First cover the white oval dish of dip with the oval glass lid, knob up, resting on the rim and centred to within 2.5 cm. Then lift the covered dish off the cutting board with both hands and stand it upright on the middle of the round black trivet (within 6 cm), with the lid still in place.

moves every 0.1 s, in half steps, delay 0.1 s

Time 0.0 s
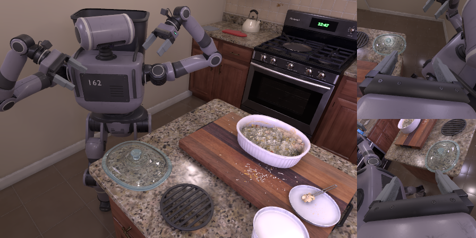C535 R409606463581559499481525405094e323632466 L475589505441561447434501575094e549610555

hold
L501500498
L508498490498498499500
L518496475
L532494457495496497500e501502502
L548494440492492494500e498498507
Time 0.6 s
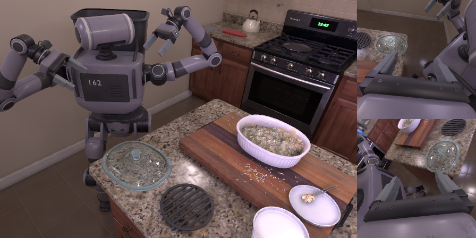C535 R409606463581559499481525405094e323632466 L477588501442561446433502574094e550610554

L564498428491490488500e497496505
L581506415492488486500e500500500
L600518408493484481500e499500498
L616530408496482476500e499498502
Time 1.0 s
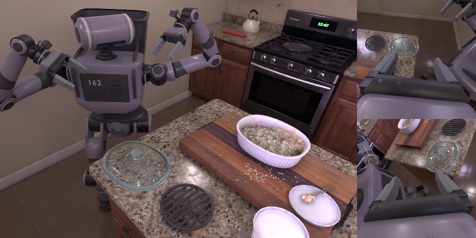C535 R409606463581559499481525405094e323632466 L493589485452562438428513568094e550610554

L632546412501482471500e499498502
L645562421504482468500e499500504
L655578435509482464500e500504506
L658588455515484461500e498500507
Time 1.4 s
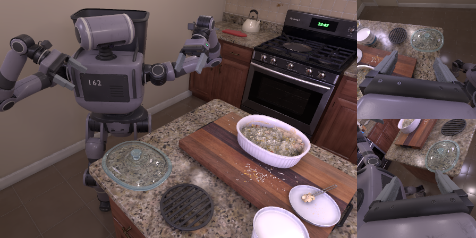C535 R409606463581559499481525405094e323632466 L517599469471570434425526560094e550611555

L654596474521486461500
L647598495525488462500
L637594512528492464500
L622586524529496468500e499502504
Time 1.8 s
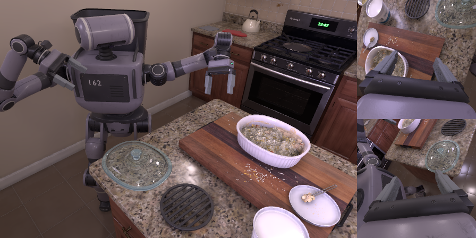C535 R409606463581559499481525405094e323632466 L554621464500584446429538559094e549611556

L601576530528496474500e501504502
L580562531524498479500e501504502
L559544528518498483500e501502502
L536526520512500489500
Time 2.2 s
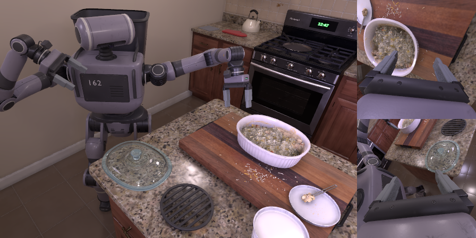C535 R409606463581559499481525405094e323632465 L574636470516591463435538565094e549612556

L515512509507500496500
L505504503
hold
hold
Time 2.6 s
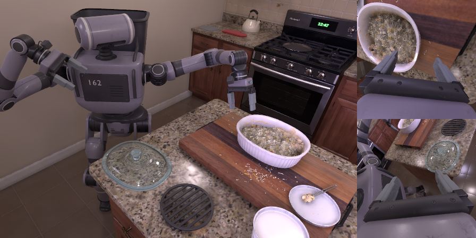C535 R409606463581559499481525405094e323632466 L577639472519593467436537567094e550612556

L502520493500500500460
L505540486500500500460
L506546484500500500460
L507540486
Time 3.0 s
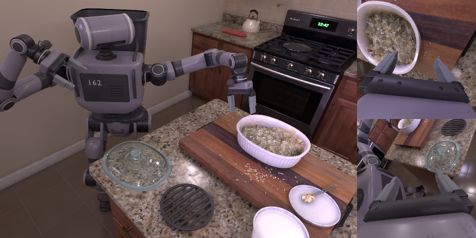C535 R409606463581559499481525405094e323632466 L578644470519593467436537567090e550613556

L507536488500500500474
L507534488
L505532488
L506528490
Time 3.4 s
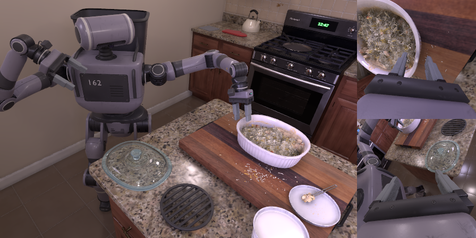C535 R409606463581559499481525405094e323632466 L579652468519593468436537567048e550614554

L503516495
L501506498
hold
L500500500500500500460
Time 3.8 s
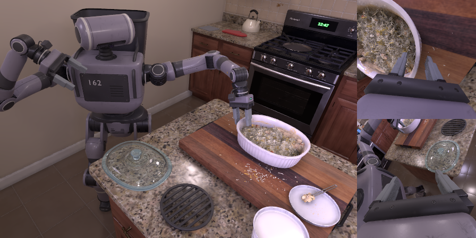C535 R409606463581559499481525405094e323632466 L580655466519593467436537567048e551614554

L500500500500500500460
L500498500500500500460
hold
L500500500
L500502500500500500475
hold
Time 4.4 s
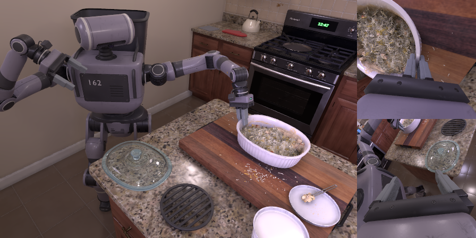C535 R409606463581559499481525405094e323632466 L580655467519593467436537567011e551614554

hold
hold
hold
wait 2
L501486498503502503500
